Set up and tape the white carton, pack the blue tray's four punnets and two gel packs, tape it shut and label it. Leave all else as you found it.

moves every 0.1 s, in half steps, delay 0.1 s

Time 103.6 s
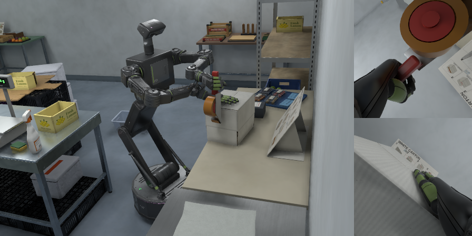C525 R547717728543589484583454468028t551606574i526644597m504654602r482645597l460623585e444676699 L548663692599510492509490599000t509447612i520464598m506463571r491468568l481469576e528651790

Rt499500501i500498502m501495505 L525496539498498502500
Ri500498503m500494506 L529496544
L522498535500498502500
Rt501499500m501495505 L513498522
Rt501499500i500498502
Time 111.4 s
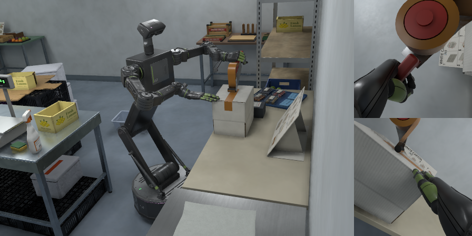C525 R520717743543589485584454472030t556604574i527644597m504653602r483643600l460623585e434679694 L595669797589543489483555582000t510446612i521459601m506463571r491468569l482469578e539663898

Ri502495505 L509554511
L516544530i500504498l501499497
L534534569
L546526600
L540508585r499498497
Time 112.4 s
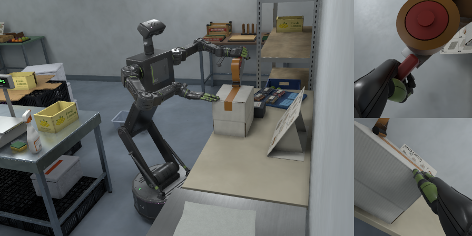C525 R520717743544589485584454472030t556604574i527644597m504653602r483643600l460623585e434679694 L603665818590542492483552584000t510446612i521457602m506462571r492468569l481468578e525659912

L497416496511502493500
L495468495r499499498
Li500503499
Rm496490510 L498496500498500500500
hold
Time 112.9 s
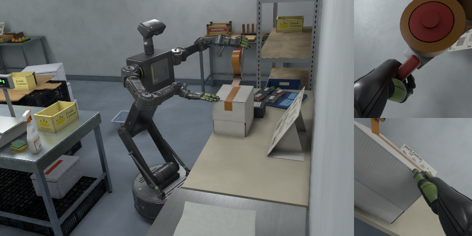C525 R521717743544589485584454472030t556604574i527644597m504653602r483643600l460623585e434679694 L604649818592538495487545589000t510446612i521458601m506462571r491467569l481468577e528659910

L498496498496500503500
hold
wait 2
Rm496490509
L494498497498500504500
Ri502494506 L495498495
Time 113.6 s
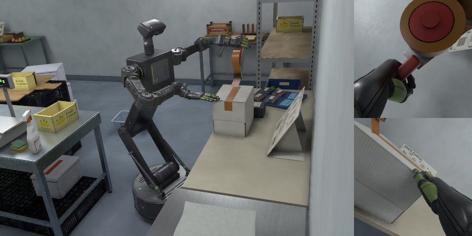C525 R521717743544589485584454472030t556604574i527644597m504653602r483643600l460623585e434679694 L604649818592538494487546588000t510446612i521458602m506462571r491467569l481468577e528659910

L495496495
Rm496489510
hold
hold
R495490495m496488511 L490502483
R498468502503500508500 L484508468500500500500
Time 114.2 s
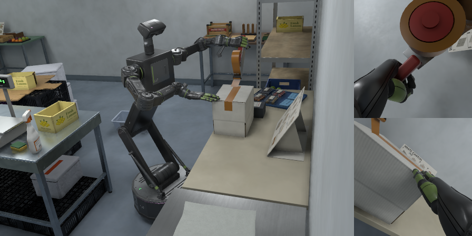C525 R521717743544589485584454472029t556604574i527643597m504653602r483643600l460623585e434679694 L604649818592538494486546588000t510446612i521458602m506462571r491467569l481468577e528659909

R510474529503492506500i501496504m497490509 L482512464502500500500
R522490563501484504500i499503497m499495504e552488520 L483514472
R528498584500478502500i498505495m500497503e561498530 L486516482500500502500
R528504582500478500500m501498502e553508531 L491520491
R516530550502486500500m501501500e528522522 L493528495
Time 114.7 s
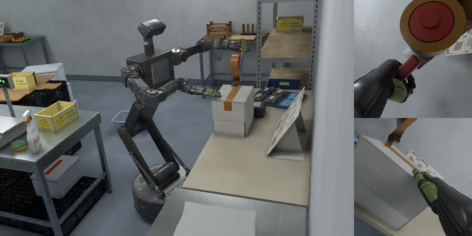C525 R525713754542590490588457480023t556604574i527641599m499643611r483643600l460623585e443676698 L601653810592538495487544589000t509446612i521458602m506462571r491467569l481468577e532660906

R502552516i500501499m502502499e505530511 L495536495
R494546499m505500501 L494532497
Rm507497504r500496504 L498526502
Rm508495506r500495505l500499501 L509522523498500502500
Ri500497504m506495507r499495505 L520518547500500502500i500503498
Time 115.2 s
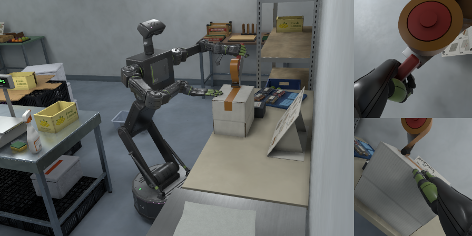C525 R527718761546588492587453486032t556604574i527646594m499655600r483647595l460625583e446681701 L600661810592538494486545588000t510445612i521458602m506462571r491467569l481468577e531660906

Rm506494507r499497502l499498502 L527514562500500500500e457490537
Ri500496505m507495506r499495505l499498503 L528514566498500500500e455494537
Rr499497502l500497503 L525510561498500500500t502487493l501499498
Ri500495505m507495506r499494505l500497503 L524504553i500502499r499498497
Ri500495505r499497502 L512500530
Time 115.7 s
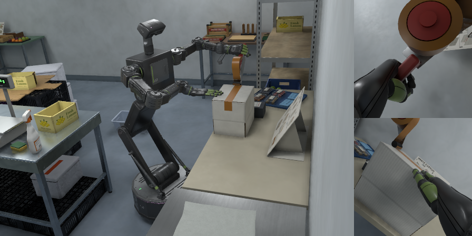C525 R527718761547588492587453486032t556604574i527645595m504655600r482647596l460624584e446681701 L606664825591541492485551585000t510445612i521457602m506462572r491467569l481468577e521658915

Rr500494504l500497503 L503494508
Ri500495505r500498500
Ri500496505
Rm503494506r499498500
Ri500495506m502494506r499498502 L495506491499498506500
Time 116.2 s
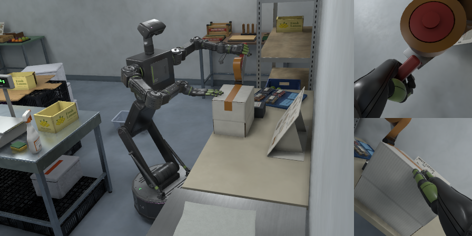C525 R528718761547588492587453486032t556604574i527645594m506656600r482646594l460624583e446681701 L608665829592540493486548586000t509446612i521458602m506462572r490467569l481467577e518657916

Ri500494507 L492518485499500510500l501499498
Ri500493508m502491509r500498503 L490522481499500508500
Rr500497504 L491518479
Ri500492509m501491509l500496505 L487510472498500504500
Ri500492509m501491509r500497504 L486500468
